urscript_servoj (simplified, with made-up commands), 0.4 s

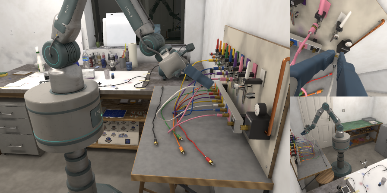R joints 16 26 122 5 -27 156, 661 -192 1112, 81 -28 -52, -13 -94 31, 12. Torso joints 266. Base. Camera 543 -915 1363, -14 91 -38, 99 13 -4
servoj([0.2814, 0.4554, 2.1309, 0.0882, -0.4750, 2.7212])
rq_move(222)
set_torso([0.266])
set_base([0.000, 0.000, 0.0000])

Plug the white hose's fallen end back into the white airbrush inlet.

servoj([0.2494, 0.5251, 1.9867, 0.1343, -0.4107, 2.6826])
rq_move(231)
set_base([0.000, 0.000, 0.0001])
